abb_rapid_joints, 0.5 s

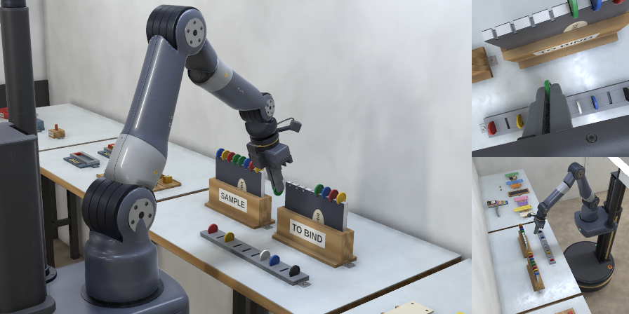R joints -14 32 89 -7 40 18, 561 111 1003, 33 1 -94, 1 -100 0, 4. Torso joints 533. Base. Camera -542 -1137 1569, 59 76 -28, 79 -61 1
MoveAbsJ [-14.2,31.9,89.2,-6.6,40.0,18.0], vmax, fine, tool0;
g_MoveTo 3.8;
Set_torso [533.4];
Set_base [0.0,0.0,0.0];

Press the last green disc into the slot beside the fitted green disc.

MoveAbsJ [-9.4,40.4,71.6,-4.1,47.8,11.0], vmax, fine, tool0;
g_MoveTo 0.0;
